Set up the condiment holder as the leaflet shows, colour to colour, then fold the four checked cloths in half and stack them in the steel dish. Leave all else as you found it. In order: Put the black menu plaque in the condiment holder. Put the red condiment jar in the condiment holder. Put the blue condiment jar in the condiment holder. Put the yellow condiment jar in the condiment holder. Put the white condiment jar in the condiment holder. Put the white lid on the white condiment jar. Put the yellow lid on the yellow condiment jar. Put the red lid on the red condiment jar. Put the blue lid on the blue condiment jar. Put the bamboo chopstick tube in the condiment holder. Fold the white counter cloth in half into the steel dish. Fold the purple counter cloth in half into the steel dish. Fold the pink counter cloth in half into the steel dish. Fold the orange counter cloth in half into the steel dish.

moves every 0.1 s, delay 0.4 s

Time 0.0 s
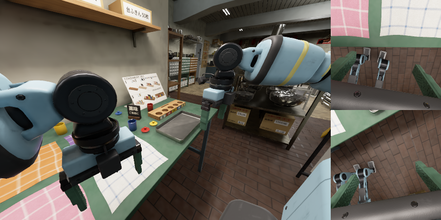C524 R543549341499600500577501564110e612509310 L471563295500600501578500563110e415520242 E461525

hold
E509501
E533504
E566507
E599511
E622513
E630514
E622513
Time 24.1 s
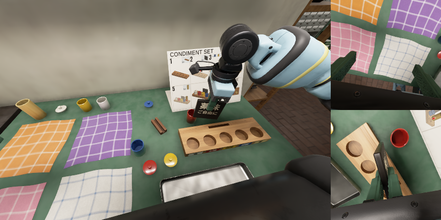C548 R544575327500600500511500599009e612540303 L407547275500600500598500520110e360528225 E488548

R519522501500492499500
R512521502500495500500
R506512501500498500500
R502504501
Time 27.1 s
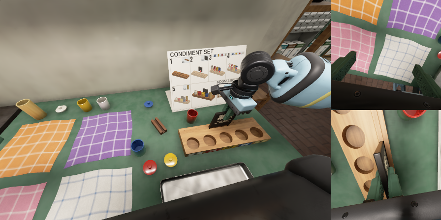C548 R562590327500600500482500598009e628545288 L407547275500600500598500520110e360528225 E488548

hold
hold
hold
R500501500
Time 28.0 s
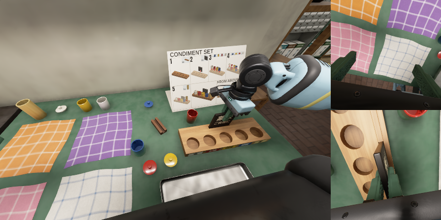C548 R562592327500600500482500598009e628546288 L407547275500600500598500520110e360528225 E488548

R500504500
R500503500
R500502500
hold
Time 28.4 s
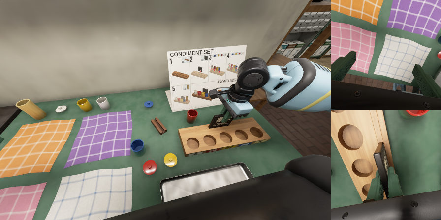C548 R562594327500600500482500598009e628547288 L407547275500600500598500520110e360528225 E488548

hold
R500501500500501500525
hold
R500501500500500500500
hold
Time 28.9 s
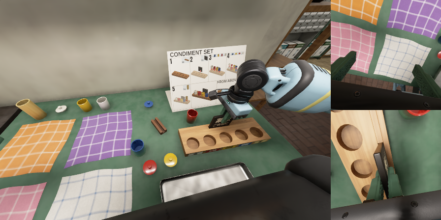C548 R562595327500600500482500598009e628547288 L407547275500600500598500520110e360528225 E488548

hold
hold
hold
hold
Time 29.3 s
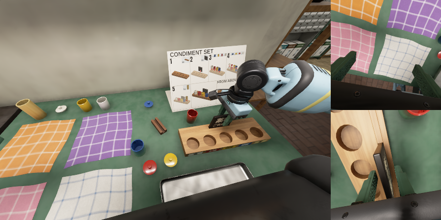C548 R562596327500600500482500598034e628547288 L407547275500600500598500520110e360528225 E488548

R500490500500500500503
R500479500500500500505
R499467501
R498462501500501500504e495484506
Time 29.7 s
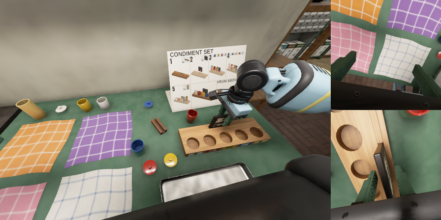C548 R562596327500600500482500598034e628547288 L407547275500600500598500520110e360528225 E488548

R494470503500506500500
R491483504500511500503
R489493504500514500500
R489496505500516500504
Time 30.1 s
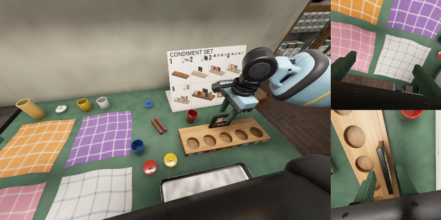C548 R562585327500600500482500598043e627545289 L407547275500600500598500520110e360528225 E488548

R488498506500517500500
R487500506500517500504
R486501505500516500500
R486500505500516500504
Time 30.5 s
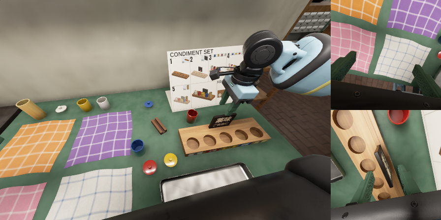C548 R558578328500600500499500600050e624541292 L407547275500600500598500520110e360528225 E488548

R486500506500517500500
R486500506501517500504
R487501506501516500500
R487500506500516501504e491497507
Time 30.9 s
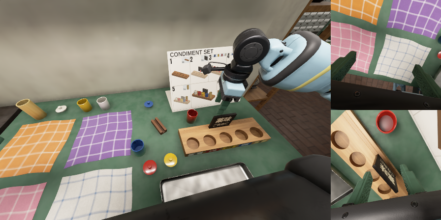C548 R553578331500600500524500597058e619541297 L407547275500600500598500520110e360528225 E488548

R486500506500517501500
R486499506500517500504
R486500506500517500500
R486501506500516500504
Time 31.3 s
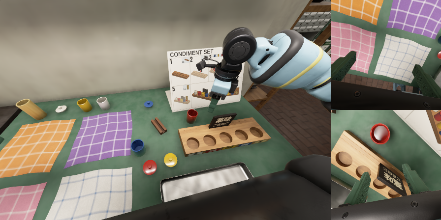C548 R548578333501600501545499589062e614541301 L407547275500600500598500520110e360528225 E488548

R487502505501516500500
R488504505501516500500
R488510506500517501500
R488515507500516501500
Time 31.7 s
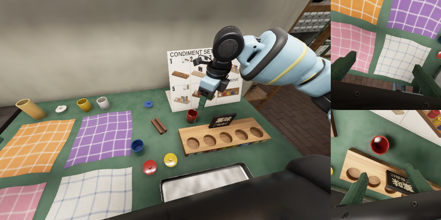C548 R541578336500600500568500573074e609540305 L407547275500600500598500520110e360528225 E488548

R490516507500513500500
R493513505500509500500
R497507502500505500500
hold
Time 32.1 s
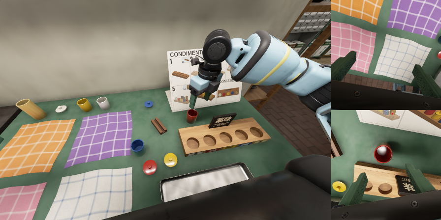C548 R536581339500600500584500554074e604542308 L407547275500600500598500520110e360528225 E488548

hold
R500505500e502499499
R500511500
R500517501
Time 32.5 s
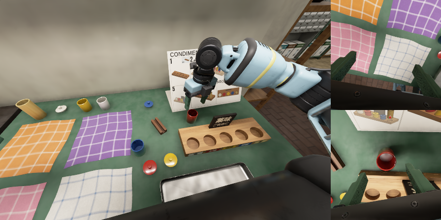C548 R533585341500600500590500544074e601544309 L407547275500600500598500520110e360528225 E488548

R501521500
R501523500
R500523500500500501497
R500523501
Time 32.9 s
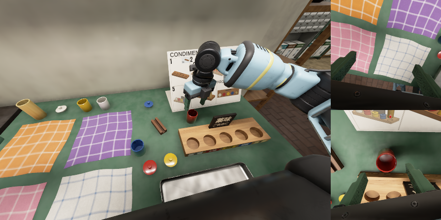C548 R533588341500600500590500544074e602544309 L407547275500600500598500520110e360528225 E488548

R500522501
R500518500
R500514499
R500507500
